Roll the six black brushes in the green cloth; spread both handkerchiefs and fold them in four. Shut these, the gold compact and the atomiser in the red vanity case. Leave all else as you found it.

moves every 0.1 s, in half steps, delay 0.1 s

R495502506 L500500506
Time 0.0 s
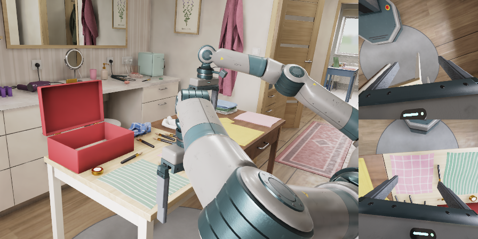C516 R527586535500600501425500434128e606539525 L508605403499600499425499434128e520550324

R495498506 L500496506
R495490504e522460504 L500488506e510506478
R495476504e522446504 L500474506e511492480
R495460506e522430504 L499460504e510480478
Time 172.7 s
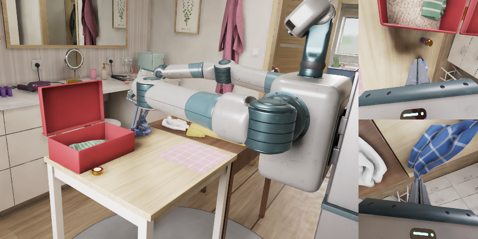C516 R458612633468592524411479460002e557541585 L450614582479595524410472533002e480550483

R548444471485534503500 L512440478489518505500
R551442472485536503500 L514438477489518505500
R550440470482536502500 L514438477489518505500e490448488
R550440470482536502500 L513438475489518505500
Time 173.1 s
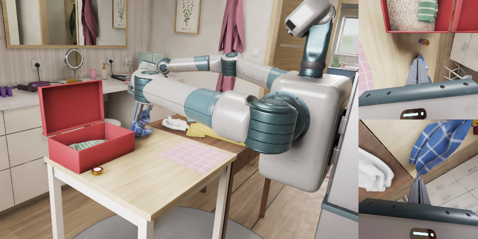C516 R464603629471593523405475479002e565532589 L452605578479595521414472543002e478545481

R550442470482536502500e540438510 L513438475489518505500
R550444468484536501500 L516440473489518505500
R553442464484534501500 L519440471489518502500
R555440460484532498500 L523438469490516499500
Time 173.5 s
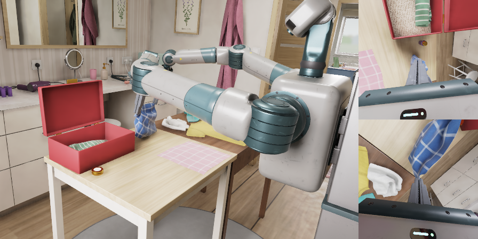C516 R472593624473594520404473501002e573523592 L454594574479596518420472553002e476537479

R558438458485530495500 L525436465491512497500
R561440454487528494500 L528436466492512495500
R561440454488528493500 L530438462492510495500
R560442452488528493500 L532438461491512494500
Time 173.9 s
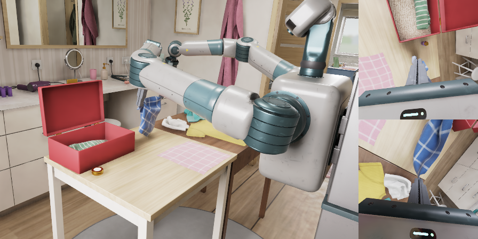C516 R481582616478596517405475520002e580514593 L457583568481597515425476561002e474531476

R560442452487528494500 L532438461491510494500
R560442452487526494500 L533438462491512494500
R561442454487526494500e534450490 L531438463491512494500e495454477
R561442454487526494500 L531440463491510494500
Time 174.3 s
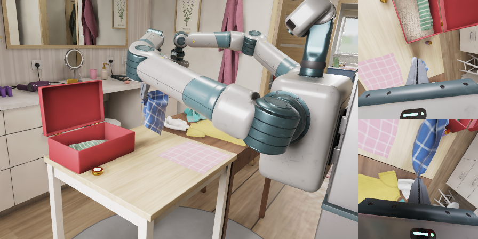C516 R491572608483598514409479537002e587507593 L462573562485598512428481567002e473525472

R551450460488524493500 L526448467492508495500
R539462468490518495500 L522460474495506496500
R524478482 L513476487
R512492492
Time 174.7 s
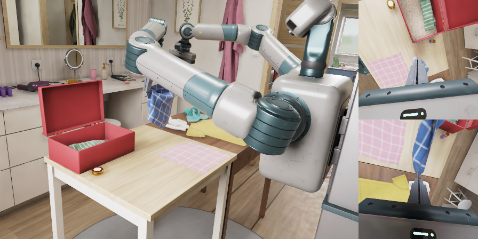C516 R499563601487599509415484550002e593501592 L467563556488599509431485571002e472519469

R506500501499502498500 L503500501499502498500
hold
hold
L501502502
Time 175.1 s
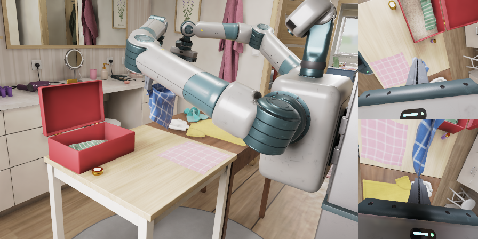C516 R501562600488599508416486552002e594500592 L467562555489599509432486572002e472518469

hold
R501502502
hold
hold
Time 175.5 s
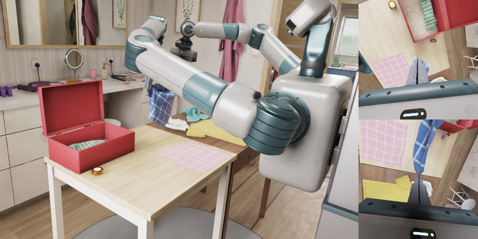C516 R501562600489599508416486552002e594500592 L467562555489599509432486572002e472518469

hold
hold
hold
hold
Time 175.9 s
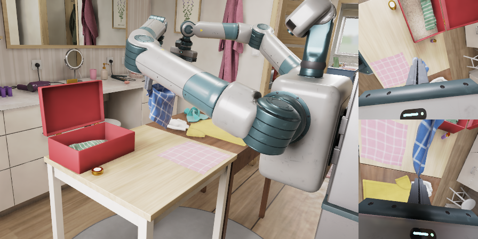C516 R501562600489599508416486552002e594500592 L467562555489599509432486572002e472518469

hold
hold
hold
hold
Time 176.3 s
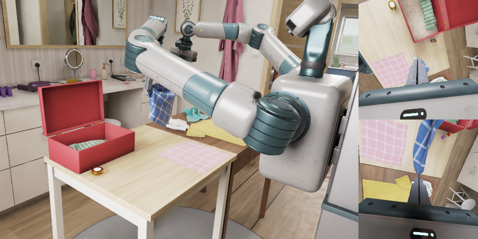C516 R501562600489599508416486552002e594500592 L467562555489599509432486572002e472518469

hold
hold
hold
hold
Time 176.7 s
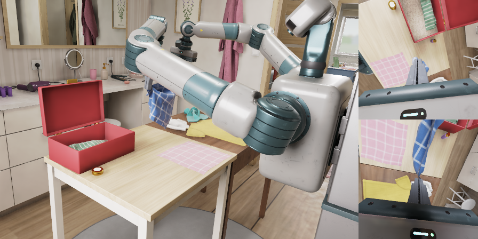C516 R501562600489599508416486552002e594500592 L467562555489599509432486572002e472518469

hold
hold
hold
hold
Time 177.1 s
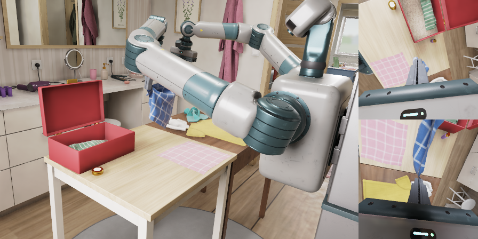C516 R501562600489599508416486552002e594500592 L467562555489599509432486572002e472518469

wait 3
R501500502 L501500502
R501488502e497478495 L501488502e500480496
R501472502e497460495 L501470502e500462496
R501452502e497444495 L501452502e501446497
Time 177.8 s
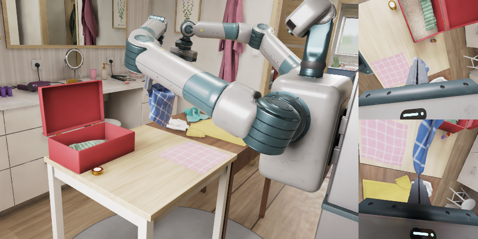C516 R501561600489599508416486552002e594499592 L467561555489599509432486572002e472518469

R503438501e497438495 L501438502e502436499
R503438501e497436495 L501438502e501436497
R501440502e497436495 L501438502e501436497
R501446502e495438496 L501444502e500438496
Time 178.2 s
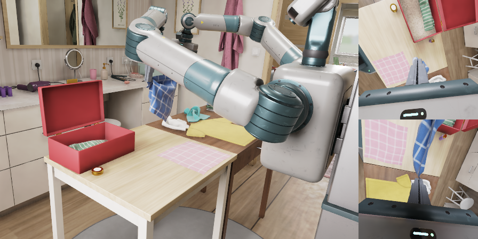C516 R501552600488599508416486552002e594490592 L467552555489599509432486572002e473509469

R499448503e495440496 L501446502e500440496
R501452502e495442496 L501452502e498442497
R501462502e496446498 L501462502e495450496
Re497462499 L501478502e494466494
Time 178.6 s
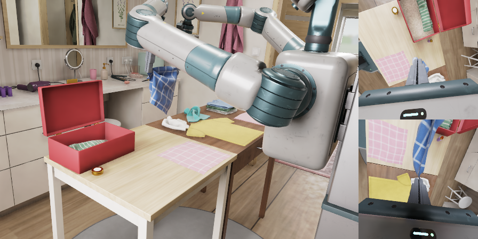C516 R501542600488599508416486552002e594481592 L467542555489599509432486572002e473499469

hold
hold
hold
hold
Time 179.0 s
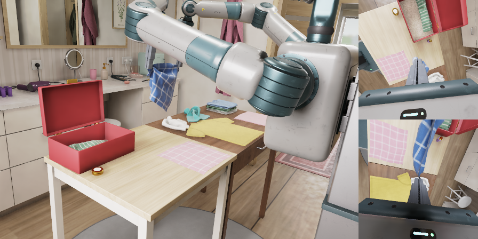C516 R501540599489599508416486552002e594477592 L467539555489599509432486572002e472496469

hold
hold
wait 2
R492506484 L492506484
R481512463500502500500 L481512463500498500500
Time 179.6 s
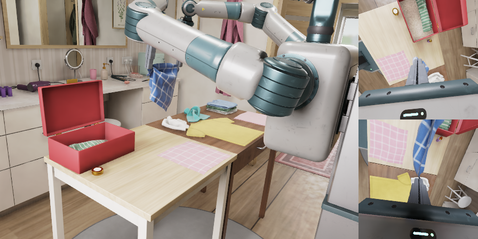C516 R501539600488599508416486552002e594477592 L467539555489599509432486572002e472496469

R465520430499502498500 L465520430499496498500
R454526406499504498500 L454528406498494497500
R447530391e433486462 L446532390498492497500e434518393
R445532388496504498500e429486456 L445532385498492497500e436518386
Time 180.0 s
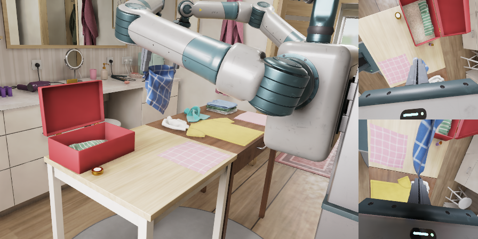C516 R496542590489599508416486553002e588476590 L462542546489599508431486571002e465498460

R446532387496504498500 L445532385498492497500e443516382
R448534389496504498500 L446532387495494496500
R446536390497504499500 L445536388495494496500
R445540393497504499500 L446538390496494498500
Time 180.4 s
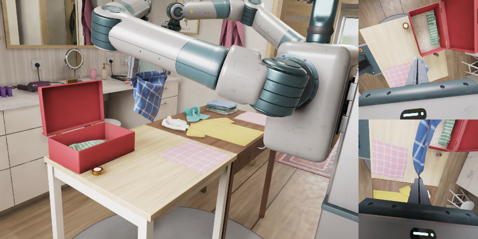C516 R486546571491599507417488555002e576475583 L453547526490599508428488568002e455502441

R448542400 L447540399499492498500
R453542409498504501500 L452540407500492500500
R456544417499504503500e437502446 L455542415501492502500
R456544421500504504500 L455544419501492502500
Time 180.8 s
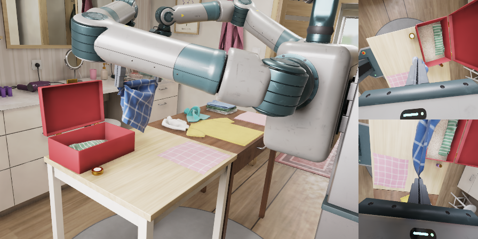C516 R477553554492599507418489557002e564476576 L444553509491599507425489565002e449507424

R457546423 L456546421501492502500e488526401
R457548423500502504500 L456548421501492502500e492524403
R464552426500502504500 L461552425503494501500
R472556430500502504500 L472556430503494501500
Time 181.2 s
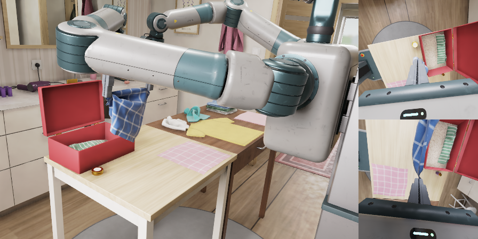C516 R470560541490599507420488558002e555478568 L436560495489599507422487561002e447512410

R492556443499502506500 L489556443504496500500
R508556457497502507500 L506554458506498498500
R522554472495500508500 L521554470508498497500
R529554479494500509500 L530552476508500497500
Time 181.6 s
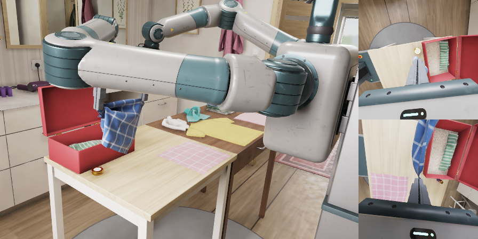C516 R467569530487599508421485559002e549481564 L433569484489599510420485559002e446517397

R532554479494500509500 L531552478508500497500
R532554479493500507500 L531552478508500497500
R534554478494500506500 L533554477509500496500
R535554477492500505500 L535554477508500495500
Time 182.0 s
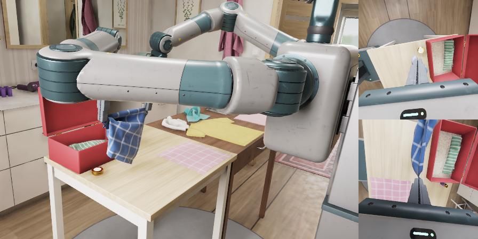C516 R471577526482598505421483559002e551482567 L438577480490598514420483558002e447523389

R537554476492500505500e502506506 L536554475508500495500
R539554475490500506500 L539554475507500493500
R540554474492500505500 L539554475507500493500
R540554474490500506500 L539554472509500492500e519522438
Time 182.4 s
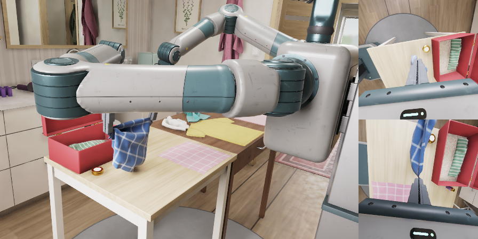C516 R477586521479598501422483560002e552484570 L444586476493598520420483557002e449528380

R540554474492500505500 L538554473509500492500e521518432
R540556477490500506500 L539554472510500494500
R540556477490500506500 L539554472507500493500
R540554477490500506500 L540554474507500493500
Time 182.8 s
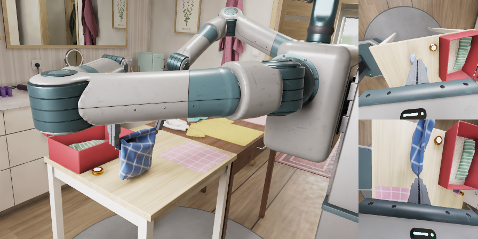C516 R484594517475597496423482561002e553488572 L450594471496597525419483556002e451532372

R540554477492500505500 L539552475507500493500
R540554474492500505500e491526504 L538554473509500492500
R540554474492502505500e492530505 L539554472509500492500
R540554474490500506500e494538509 L537554472510500494500
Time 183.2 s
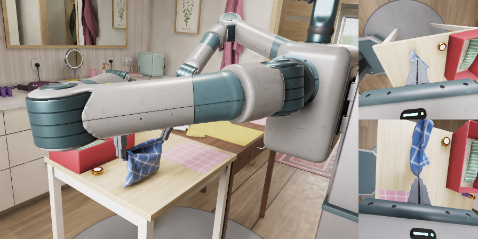C516 R490603512471595491423483562002e554493575 L457603466500596529418483555002e454536364

R540554474490500506500e496552517 L539554472508500495500
R539554475490500506500e497558518 L538554473507500493500
R540554477490500506500e499564517 L538554473507500493500
R540554477492500505500 L538554473509500492500
